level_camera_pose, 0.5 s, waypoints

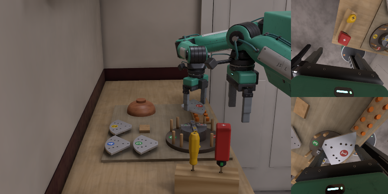R 194 499 1358, -1 100 0, 71 1 71, 100. L 256 359 922, 0 100 0, -6 0 100, 110. Base. Camera 635, -1 32 95, 100 2 0
R549625590499600500571501571100 L564590481500600500494500600110 B500500500

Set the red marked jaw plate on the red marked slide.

R567630576499600499571501571092
